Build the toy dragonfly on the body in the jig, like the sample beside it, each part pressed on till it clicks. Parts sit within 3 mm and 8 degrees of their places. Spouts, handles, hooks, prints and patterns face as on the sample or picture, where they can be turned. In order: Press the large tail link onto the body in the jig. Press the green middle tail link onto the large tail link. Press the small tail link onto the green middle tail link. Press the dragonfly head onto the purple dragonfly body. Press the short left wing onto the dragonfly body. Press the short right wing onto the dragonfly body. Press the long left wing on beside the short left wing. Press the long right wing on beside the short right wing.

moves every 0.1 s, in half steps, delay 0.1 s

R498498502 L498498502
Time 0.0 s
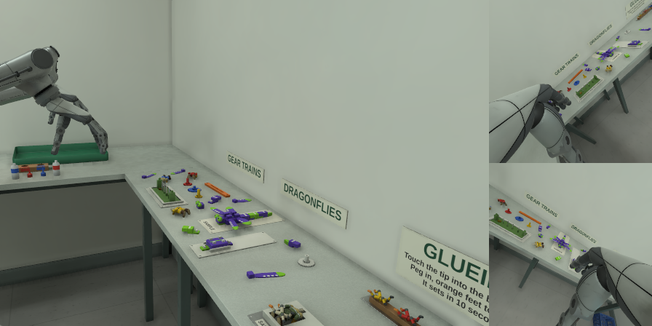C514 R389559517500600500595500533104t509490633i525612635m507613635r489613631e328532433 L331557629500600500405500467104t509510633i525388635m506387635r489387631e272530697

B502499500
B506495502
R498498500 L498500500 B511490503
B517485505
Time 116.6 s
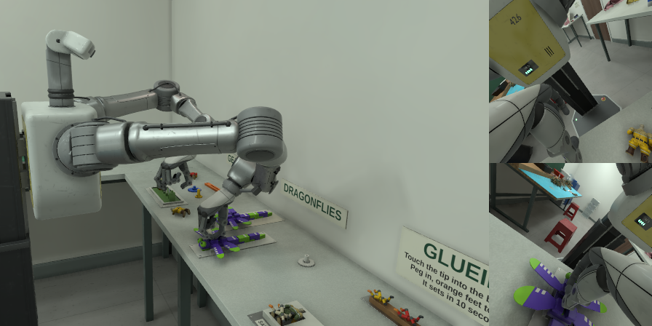C514 R483624520500600500410500457000t519544621i520556622m507548574r489545565e510534462 L446600562500600500588500548029t515481622i517418623m506453580r489457572e425529638

Rr500500499
Ri500497501m500500498
hold
R500514500i500497501r500500499
R500510500t499497502i499505503m499500502r500500501
R500504500t497483504i497518505m499498504r500499504
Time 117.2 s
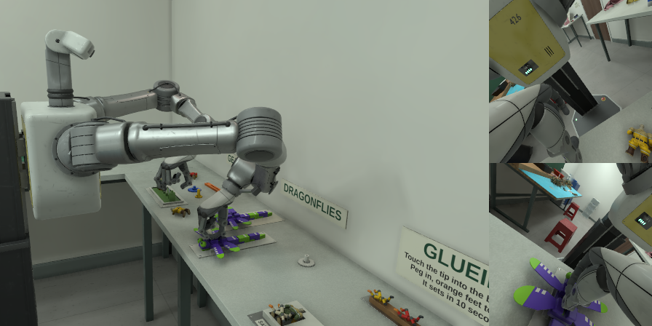C514 R483624520500600500410500457000t519544621i520556621m507548572r489545564e510534462 L446600562500600500588500548029t515481622i517418623m506453580r489457572e425529638

R500500500t495474503i496528504m500500504r500499506
R498494500t495472503i496529504r500499506
R498480500t496475502i498520501m500500502
R498462502t497482501i499508500m500500504
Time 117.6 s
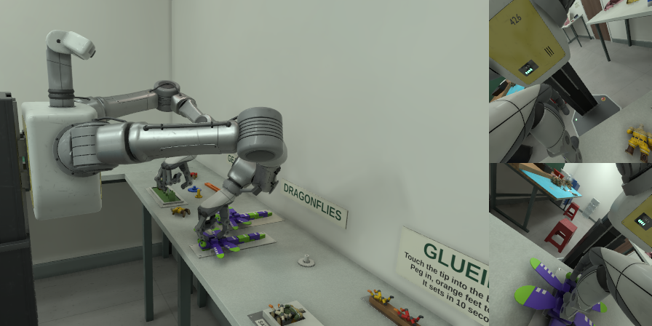C514 R483623520500600500410500457026t515522623i516582625m507547576r489543571e510533461 L447600562500600500588500548029t515481622i517418623m506453580r489457572e425529638

R494436499t499495500i500501500
R486414496t500503500i500498500
R468402487t501506500
R451408477e482448471
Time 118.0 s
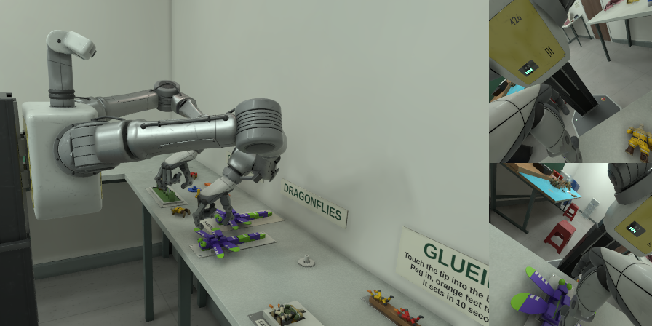C514 R482609520500600500410500457036t513514624i516586625m507547580r489543571e508525456 L447600562500600500588500548029t515481622i517418623m506453580r489457572e425529638

R436430468
R428458465
R440480471
R457492479
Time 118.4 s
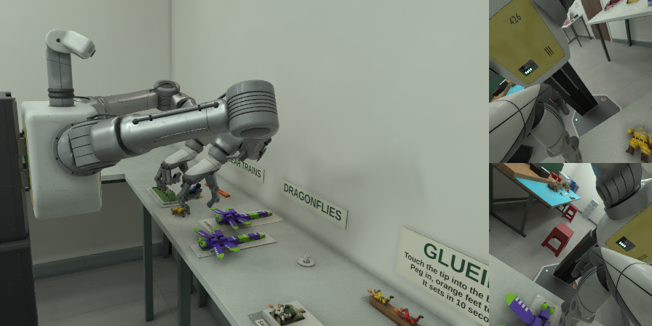C514 R469597513501600500410501457033t514517624i516585625m507547580r489543571e505518450 L447600562500600500588500548029t515481622i517418623m506453580r489457572e425529638

R477498491
R490498497
hold
hold
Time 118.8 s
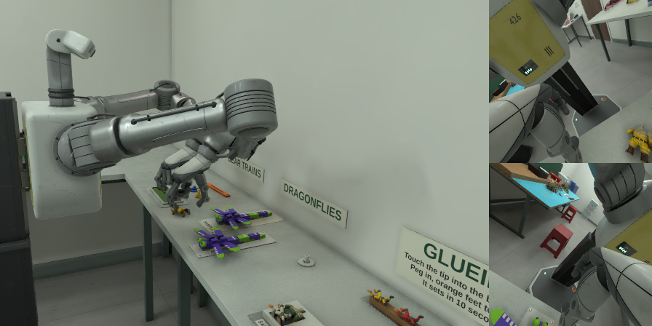C514 R466596511500600500410500457033t514517624i516585625m507547580r489543571e504518449 L447600562500600500588500548029t515481622i517418623m506453580r489457572e425529638

hold
hold
hold
hold
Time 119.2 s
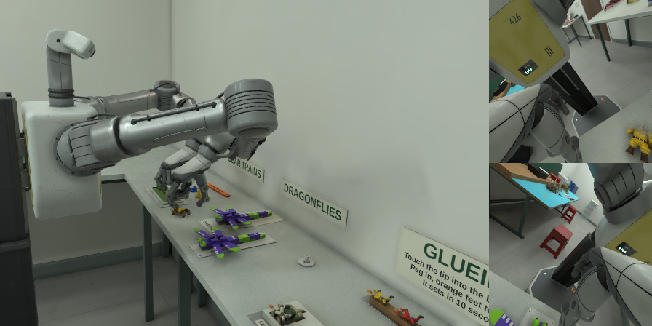C514 R466596511500600500410500457033t514517624i516585625m507547580r489543571e504518449 L447600562500600500588500548029t515481622i517418623m506453580r489457572e425529638

hold
hold
hold
hold
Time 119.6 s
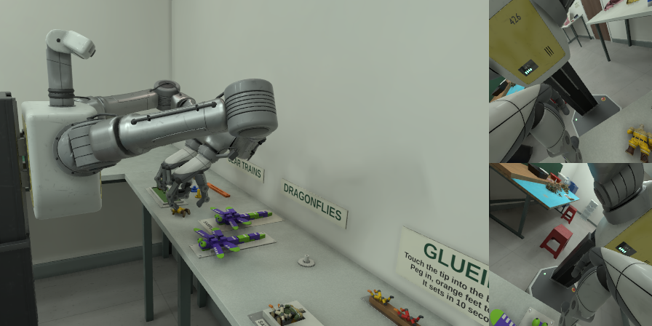C514 R466596511500600500410500457033t514517624i516585625m507547580r489543571e504518449 L447600562500600500588500548029t515481622i517418623m506453580r489457572e425529638

done
